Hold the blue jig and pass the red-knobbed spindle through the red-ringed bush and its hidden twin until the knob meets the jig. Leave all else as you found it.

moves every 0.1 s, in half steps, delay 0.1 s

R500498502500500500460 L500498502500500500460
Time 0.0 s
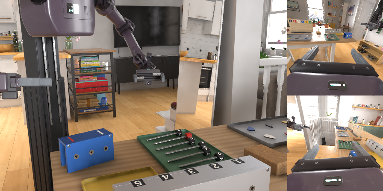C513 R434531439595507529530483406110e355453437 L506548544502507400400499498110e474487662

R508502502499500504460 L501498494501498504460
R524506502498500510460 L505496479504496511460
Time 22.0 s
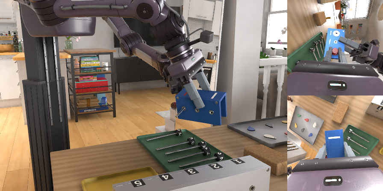C513 R539544422545589497444526421053e435478446 L535545436516520403487403478018e486509567

hold
hold
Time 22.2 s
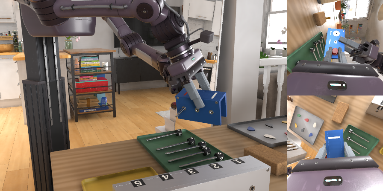C513 R539544422545589497444526421053e435478446 L535544436516520403487403478018e486509567

hold
hold
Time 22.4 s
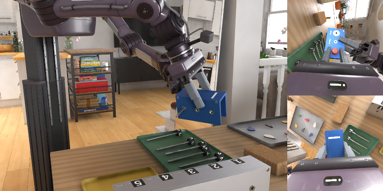C513 R539544422545589497444526421053e435478446 L535544436516520403487403478033e486509567

hold
L504494511
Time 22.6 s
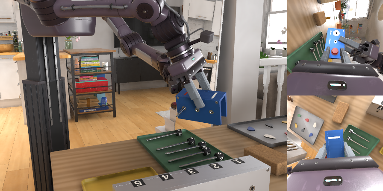C513 R539544422545589497444526421053e435478446 L535545436516520403487403478033e486509567

L514490526
R493494503502500499500 L522476548
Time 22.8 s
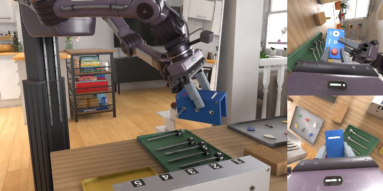C513 R539544422545589497444526421053e435478446 L536544438516520403487403478033e487509569

R487494503505496497500 L523458567e508520555
R473496500508490494500 L518446572
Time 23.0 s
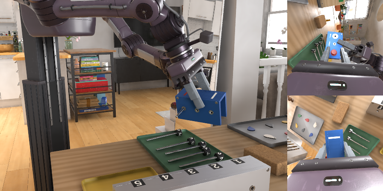C513 R538544421546589499446528421053e434478446 L539540445516520403487403478033e488512576

R460498497511484490500 L511442568
R445500491508478492500 L506452553
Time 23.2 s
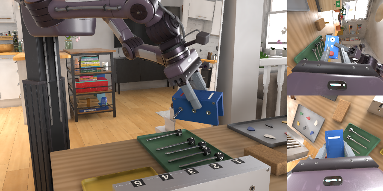C513 R534544421549587506451533419053e429480443 L541533452516520403487403478033e488514584

R432502490499470496500 L504466536
R424504491494466499500 L503478523
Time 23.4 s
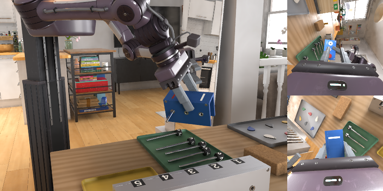C513 R527545419550586511461534414053e423481440 L541530456516520403487403478033e488515587

R422502492494464501500
R422502492492464500500
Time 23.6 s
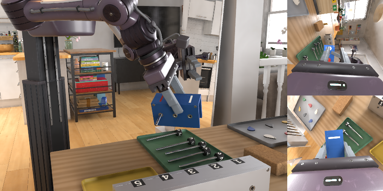C513 R521546418549586515470532410053e420481438 L541529457516520403487403478033e488515588

R422502492492464500500
R422504492492466500500
